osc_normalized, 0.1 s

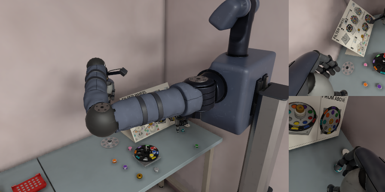R 451 -224 47, 0 0 -100, 37 -93 0, 21, tips 14 22 124, 15 72 126, 6 43 74, -10 41 65, -22 40 59. L 489 280 431, 0 0 -100, -64 77 0, 42, tips 15 -18 125, 21 -75 125, 4 -75 125, -12 -76 122, -27 -78 109. Camera -285 844 891, 63 -65 -42, -72 -69 -3

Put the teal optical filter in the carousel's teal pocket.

[0.003, -0.089, -0.019, 0.004, 0.000, -0.082, 0.56, 0.000, 0.000, 0.000, 0.000, 0.000, 0.000, 0.000, 0.000, 0.000, 0.000, 0.000, 0.000, 0.000, 0.000, 0.000, 0.000, 0.000, 0.000, 0.000, 0.000, 0.000, 0.12, 0.000, 0.000, 0.000, 0.000, 0.000, 0.000, 0.000, 0.000, 0.000, 0.000, 0.000, 0.000, 0.000, 0.000, 0.000]
